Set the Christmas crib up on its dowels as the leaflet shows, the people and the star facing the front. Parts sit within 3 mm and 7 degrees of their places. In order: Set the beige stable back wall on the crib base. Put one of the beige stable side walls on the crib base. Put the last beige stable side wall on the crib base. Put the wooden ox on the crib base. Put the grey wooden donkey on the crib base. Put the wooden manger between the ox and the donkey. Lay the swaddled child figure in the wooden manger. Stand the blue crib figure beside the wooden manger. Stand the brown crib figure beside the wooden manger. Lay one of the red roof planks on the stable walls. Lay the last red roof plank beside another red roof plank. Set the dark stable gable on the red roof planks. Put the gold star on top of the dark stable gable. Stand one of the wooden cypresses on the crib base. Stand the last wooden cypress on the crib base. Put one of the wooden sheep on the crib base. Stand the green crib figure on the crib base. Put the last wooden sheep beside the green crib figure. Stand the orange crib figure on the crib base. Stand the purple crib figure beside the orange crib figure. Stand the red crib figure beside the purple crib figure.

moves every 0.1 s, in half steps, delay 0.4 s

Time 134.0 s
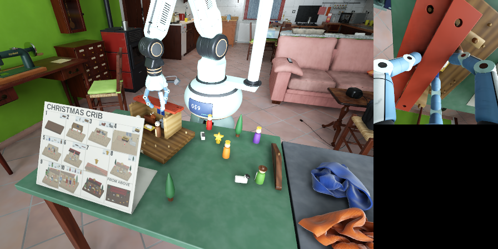C533 R468600445504600506444507417052t500464646i527516647m470518647e499462470

Rt500512497i493492497m506493498
Ri496492498m503493499
Rt500511497m502493499
hold
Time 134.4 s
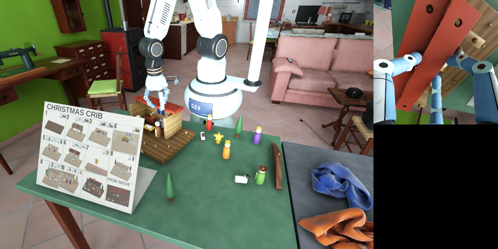C533 R468600445504600506444507417042t500466646i521515645m478515645e499462470

R497498500501500498500i498491498m501492498
R496496499508500493500
R494496498512500492500
R494494498513500490500
R493494499513500490500i499491498m500492499
R493494499515500491500
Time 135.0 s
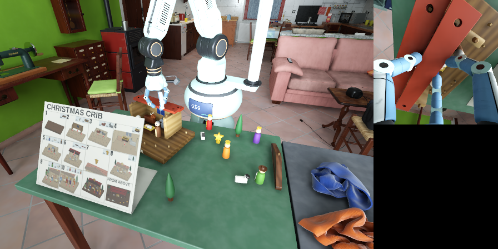C533 R468599445505600507444509417041t500466646i521514645m478515645e499463470

R494496498512500492500
R498498499
hold
Ri500491499m499492499
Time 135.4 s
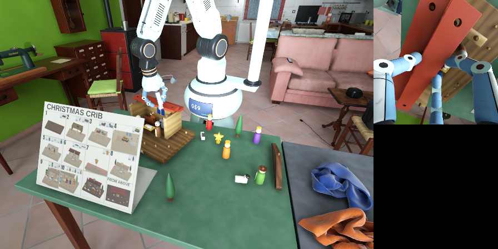C533 R466598445512598517445521419042t500465646i521514645m478514645e496465467

hold
R498500499502500501500
R500500497505500504500
R500502497505500504500
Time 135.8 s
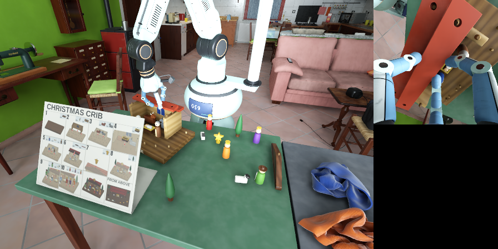C533 R466598445515597521446526420042t500465646i521514645m478514645e494466465

R501506498
R500508500
R500510500
R500510500
